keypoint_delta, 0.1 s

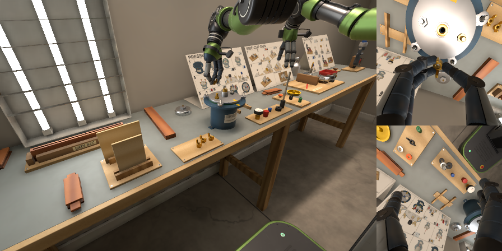R 446 186 903, 0 100 0, -15 0 -99, 126, tips 0 -80 142, 12 79 144, -12 79 144. L 101 232 786, 6 100 6, -66 8 -75, 7, tips 0 13 144, 12 -12 147, -12 -11 146. Base. Camera 428, -2 50 87, 100 4 0

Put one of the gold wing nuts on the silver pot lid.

R500500500t500499500i500500500m500500500 L546503536503499503491501495t500490495i500509496m500508497 B500500500
